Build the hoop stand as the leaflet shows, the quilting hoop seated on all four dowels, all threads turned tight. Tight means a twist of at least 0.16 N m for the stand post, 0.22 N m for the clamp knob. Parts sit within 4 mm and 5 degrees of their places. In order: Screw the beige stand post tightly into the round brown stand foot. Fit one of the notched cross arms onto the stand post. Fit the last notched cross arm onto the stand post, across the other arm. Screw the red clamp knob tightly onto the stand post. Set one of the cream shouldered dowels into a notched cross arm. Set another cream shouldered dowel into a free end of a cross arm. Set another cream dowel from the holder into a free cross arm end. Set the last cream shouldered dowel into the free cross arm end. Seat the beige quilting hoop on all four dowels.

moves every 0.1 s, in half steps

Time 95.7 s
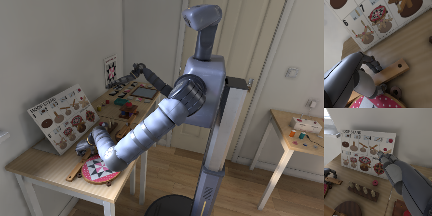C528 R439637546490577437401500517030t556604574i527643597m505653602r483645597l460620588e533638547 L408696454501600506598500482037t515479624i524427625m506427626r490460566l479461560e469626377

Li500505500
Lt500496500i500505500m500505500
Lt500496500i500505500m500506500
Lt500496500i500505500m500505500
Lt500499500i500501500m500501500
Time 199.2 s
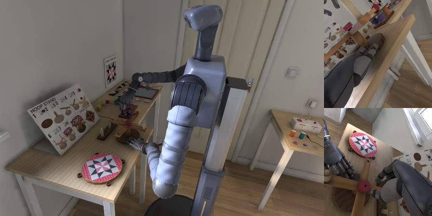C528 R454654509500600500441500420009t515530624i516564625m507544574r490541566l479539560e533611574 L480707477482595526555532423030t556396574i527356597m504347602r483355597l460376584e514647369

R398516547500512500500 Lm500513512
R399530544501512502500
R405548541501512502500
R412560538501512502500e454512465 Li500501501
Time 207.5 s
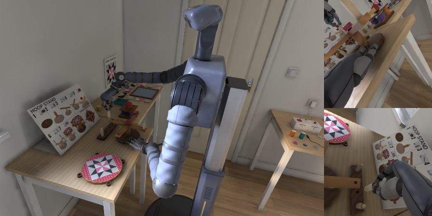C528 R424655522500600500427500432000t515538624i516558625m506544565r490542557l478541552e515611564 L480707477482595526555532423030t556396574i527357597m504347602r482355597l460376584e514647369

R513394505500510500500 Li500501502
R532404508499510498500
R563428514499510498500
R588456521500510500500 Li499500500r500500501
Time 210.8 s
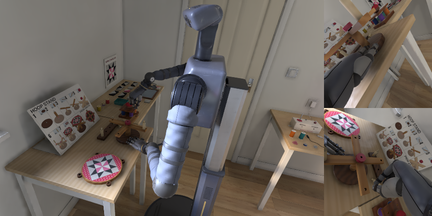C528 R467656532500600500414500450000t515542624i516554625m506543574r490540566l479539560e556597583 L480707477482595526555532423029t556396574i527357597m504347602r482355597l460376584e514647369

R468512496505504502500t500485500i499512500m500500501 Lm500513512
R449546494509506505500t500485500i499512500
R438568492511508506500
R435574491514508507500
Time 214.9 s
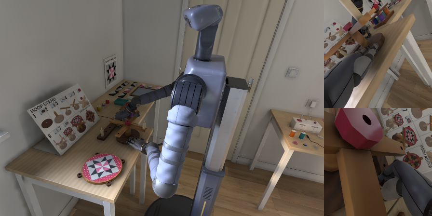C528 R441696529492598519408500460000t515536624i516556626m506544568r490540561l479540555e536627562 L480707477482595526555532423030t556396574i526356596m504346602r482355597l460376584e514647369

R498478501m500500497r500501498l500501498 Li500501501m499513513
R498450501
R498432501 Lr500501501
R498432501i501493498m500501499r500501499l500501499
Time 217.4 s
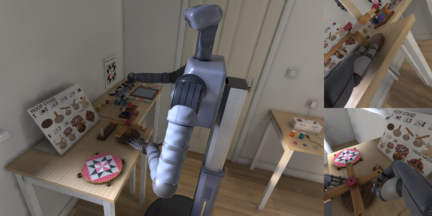C528 R449655531531576443411502454000t515536624i516556626m506545565r490541558l478541552e533613572 L480707477482595526555532423029t556396574i527357597m505347602r482355597l460376584e514647369

R526490509466498482500e498506496
R530496509465498480500e502508495 Lr500501501
R534504509465498480500e504514494 Lr500500501
R536506508464498483500 Lm499513513
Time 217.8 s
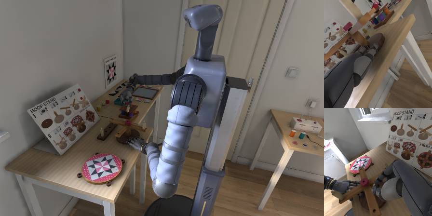C528 R456653532541555427412502452000t515536624i516556626m506545565r490541558l478541552e533615571 L480707477482595526555532423030t556396574i527357597m505347602r482355597l460376584e514647369

R538506507464496483500
R538508507466496482500
R536508508466498482500 Li499501501r501503503
R531506506472498486500
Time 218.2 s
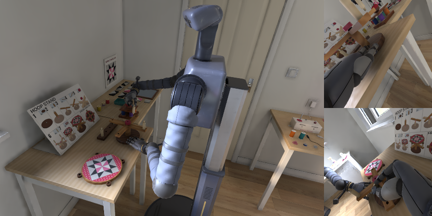C528 R464653533547529417413500451000t515536624i516556626m506545565r490541558l478541552e535620568 L480707477482595526555532423030t556396574i527357597m504346602r482355598l460376584e514647369

R516504502485498491500 Lr501502501
R503502501 Lr500499498
Li500501502r500499499
R496502502500500500500 Lr500501500
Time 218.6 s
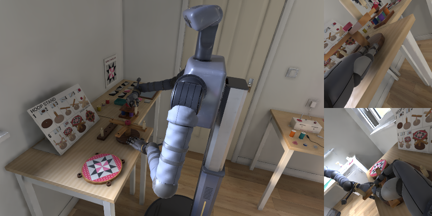C528 R467653533549522415413500450000t515536624i516556626m506545565r490541558l478541552e535621568 L480707477482595526555532423030t556396574i526357597m504347602r482355597l460376584e514647369

Li500501501m500513512r500500501
R498500501 Li500500501
hold
Li500501501r500500499
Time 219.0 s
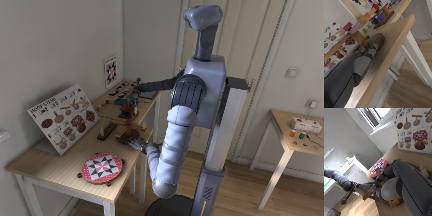C528 R466653533549522415413499450000t515536624i516556626m506545565r490541558l478541552e535621568 L480707477482595526555532422030t556396574i526356597m504346602r482354597l460376584e514647369

L504508489r500499498
L517490473r500501500e487486475
L524466461
L524438459496500491500r500497497
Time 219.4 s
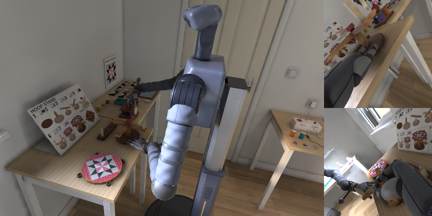C528 R466653533549521415413500450000t515536624i516556626m506545565r490541558l478541552e535621567 L483703473483596524555529422025t556396574i526357598m504354610r483358601l460376584e513645364

L512416473501498487500i500499499m500504504r500497496
L490404502503498481500m500493494
L474404525505498476500m500491492e427484508
L465404535505498476500m500491492r499497496e419484520
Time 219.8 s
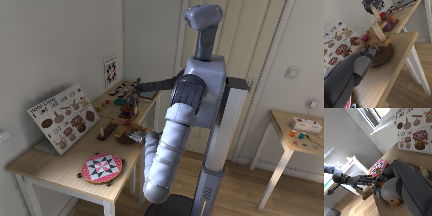C528 R466653533549522415413499450000t515536624i516556626m506545565r490541558l478541552e535621567 L482684472495596526560524424027t556396574i526356597m504353608r483357601l460376584e504640360

L461408536507498475500m500494494r499497496
L457414541509498474500
L450426550509498474500
L439446561509498474500m500500499
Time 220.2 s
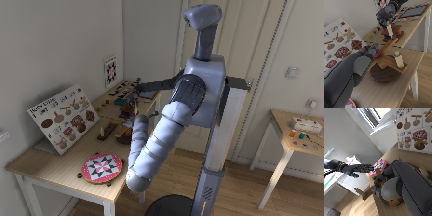C528 R466653533549522415413500450000t515536624i516556626m506545565r490541558l478541552e535621567 L474666481511594531565517425029t556396574i526356597m504348604r482357600l460376584e488637368

L430468570509498474500
L426486576509498474500m500501500
L424496577509496476500m500497495
L425506574510496478500
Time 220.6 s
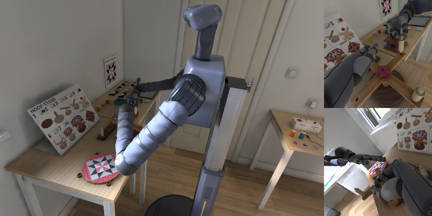C528 R466653533549522415413500450000t515536624i516556626m506545565r490541558l478541552e535621567 L459662497528589536568508427027t556396574i526356597m504352608r482357600l460376584e477634383

L427514573510496478500
L429526572510496478500
L434534568511496480500
L442536558508498483500m500501500
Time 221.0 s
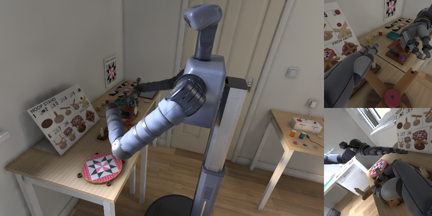C528 R466653533549522415413500450000t515536624i516556626m506545565r490541558l478541552e535621567 L444666512541580543570502429028t556396574i526356597m504350606r482357600l460376584e471631399

L458528540506498489500m500497496
L479516518504498494500
L495506504
hold
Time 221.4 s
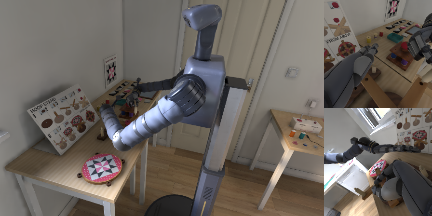C528 R466653533549522415413500450000t515536624i516556626m506545565r490541558l478541552e535621567 L439669518546576546571500429028t556396574i526356597m504350607r482357600l460376584e470629407

hold
R500510500499500498500
R502520499501500497500
R501524497501500497500
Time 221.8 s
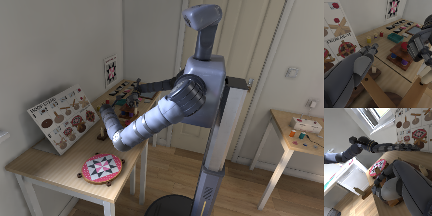C528 R466655533549521415413500450000t515536624i516556626m506545565r490541558l478541552e535621567 L439669518545576546571500429028t556396574i526356597m504350606r482357600l460376584e470629407

R501520497
R501512497
hold
hold
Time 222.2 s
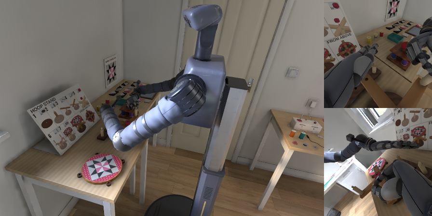C528 R466658533549521415413501450000t516536624i516556626m506545565r490541558l478541552e534622566 L439669518545576546571500429028t556396574i526356597m504350606r482357600l460376584e470629407

Rt500506498i502492497r500501500
hold
hold
Rt499505499i500494498
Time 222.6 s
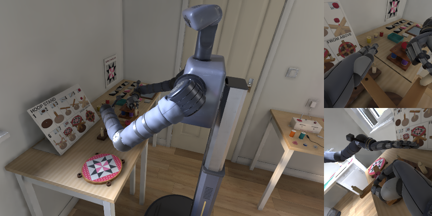C528 R466658533549521415413501450000t517536624i517555625m506545565r490542557l478541552e534622566 L439669518545576546571500429028t556396574i526356597m504350606r482357600l460376584e470629407

Rt500502500i500498500
Rt500497500i500504501
R500500500t499489500i498514501m500500502r500500502l500500502
Rt499487500i498516500m500497505l501497503
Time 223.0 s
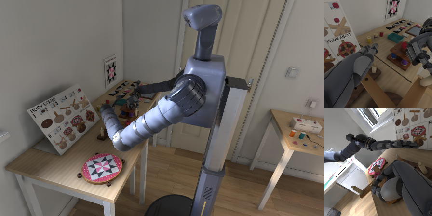C528 R467658533549521415413501450001t516535624i517556625m506545565r490542558l478541552e534622566 L439669518545577546571500429028t556396574i526356597m504350606r482357600l460376584e470629407

Rt499492501m500498505r500498506l500499503
Rt499498500i499504500m500500503
Rm500500502r500499504l500500502
R500498500m500500502r500500502
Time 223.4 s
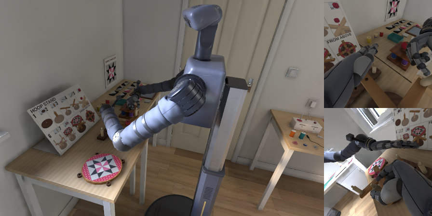C528 R467658533549521415413501450013t515527624i515568625m507543570r490540564l478540556e534622566 L439669518545577546571500429028t556396574i526356597m504350606r482357600l460376584e470629407

R497490503i500499500m500500502r500500502l501500502
R496480506i500499500m500500502
R495470509m500500502l500500502
R496464511
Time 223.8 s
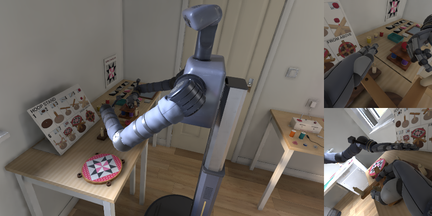C528 R466655534549521415413501450013t515527624i515567625m507542572r490540566l479540558e534621567 L439669518545576546571500429028t556396574i526356597m504350606r482357600l460376584e470629407

R494456511m500501502
R493454509
R496470506
Rl501499501
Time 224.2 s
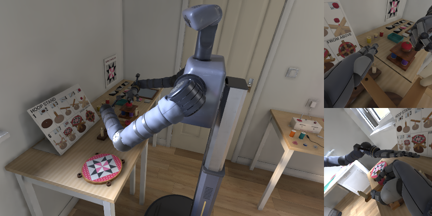C528 R465647536549521415413501450013t515527624i515567625m507543574r490540566l478540559e535618569 L439669518545576546571500429028t556396574i526356597m504350606r482357600l460376584e470629407

R500498500
hold
hold
hold
R502500499
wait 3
R503496497513502505500 L509474485496502506500
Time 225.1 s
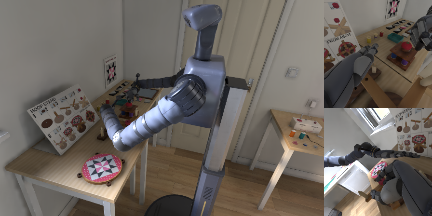C528 R465646536549521415413501450013t515527624i515567625m507543574r490540566l479539560e535618569 L439669518545576546571500429028t556396574i526356597m504350606r482357600l460376584e470629407

R505494496527504512500e534474529 L521452469495506513500
R506492493535506515500 L540456441495508518500e491498425
R507494491535506515500 L556478419494510520500
R507494491535506515500 L565492409494512522500m500501500
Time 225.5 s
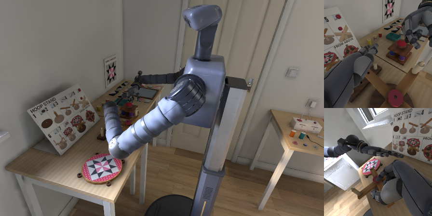C528 R466646535543544421411504454013t515527624i515567625m507543574r490540566l479539560e542613575 L446662507537584540567506426028t556396574i526356597m504350606r482357600l460376584e469629393

R505494491534506513500 L566498406494512522500m500497496
R504496494532506514500 L566500406494512520500
R504496494533506516500 L567500408494512520500
R506496493535506515500 L567500408494512520500
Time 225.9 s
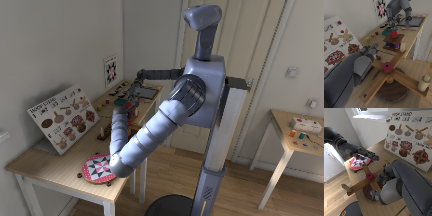C528 R466646534534566433409505458013t515527624i515567625m507543574r490540566l479539560e549606580 L459661487526590534559513421028t556396574i526356597m504350607r482357600l460376584e475630372

R507496491534506513500 L565504409493512523500
R507496491532506514500 L563518409493512523500
R505496491532506514500 L558538418493512525500
R505498491534506513500 L545568439496512526500
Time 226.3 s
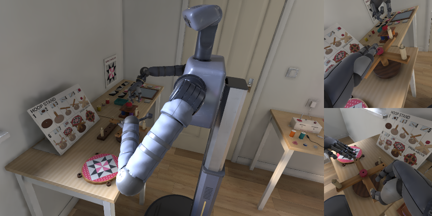C528 R467646533524584451407505464013t515527624i515567625m507543574r490540566l479539560e555599583 L472665468512595528550519415028t556396574i526356597m504350606r482357600l460376584e486627353

R505498491535506515500 L533592460496514526500
R505498491533506516500 L518606477497512523500
R505498491532504514500 L510608489499510522500
R505500491534504513500 L508598492498510520500
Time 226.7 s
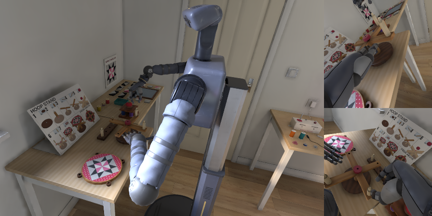C528 R468646532512596473405503469013t515527624i515567625m507543574r490540566l479539560e557595584 L476686462497596526538526411028t556396574i526356597m504350606r482357600l460376584e497631349

R505500491535506515500 L508580492498508516500
R504500489533506516500 L505546496500504509500
R505500491530506513500
R502498495519504509500
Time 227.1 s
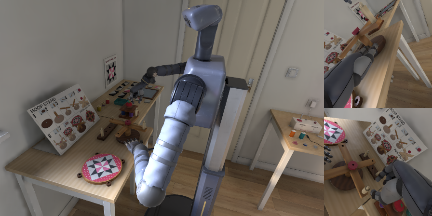C528 R468646531501600496404500473013t515527624i515567625m507543574r490540566l479539560e557595584 L477697461491596526533528410028t556396574i526356597m504350606r482357600l460376584e501634350

hold
hold
hold
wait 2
L498498501
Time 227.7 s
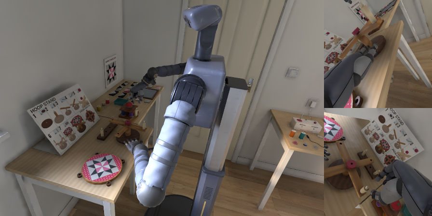C528 R468646531500600500403500474013t515527624i515567625m507543574r490540566l479539560e557596584 L477697461491596526533528410028t556396574i526356597m504350606r482357600l460376584e501634350

hold
hold
hold
R502500499502484499500 Lr500497496
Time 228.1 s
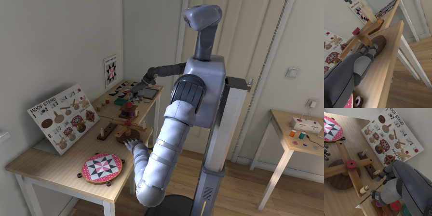C528 R468646531500600500404500474013t515527624i515567625m507543574r490540566l479539560e557596584 L477697461491596526533527410028t556396574i526356597m504350606r482357600l460376584e501634351

R501500497502468499500
R501502497500462500500
R501502497500462500500 Lr500498497
R502500499500462500500 Lr500498498
